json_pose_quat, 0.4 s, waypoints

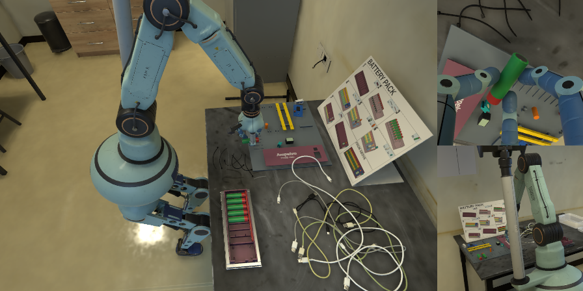R 343 19 91, 3 7 -100, -1 100 6, 23, tips 0 -21 146, 16 9 146, -17 9 145. Base. Camera 213 -659 880, 1 64 -77, 100 -6 -5
{"arm": {"position": [0.343, 0.019, 0.091], "rotation": [0.017, -0.006, 0.999, 0.032], "gripper": 0.023, "thumb": [0.000, -0.021, 0.146], "index": [0.016, 0.009, 0.146], "middle": [-0.017, 0.009, 0.145]}, "base": [0.000, 0.000, 0.000]}

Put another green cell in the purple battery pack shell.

{"arm": {"position": [0.313, -0.104, 0.090], "rotation": [0.029, -0.007, 0.998, 0.050], "gripper": 0.007, "thumb": [0.000, -0.016, 0.144], "index": [0.012, 0.007, 0.144], "middle": [-0.013, 0.007, 0.143]}}
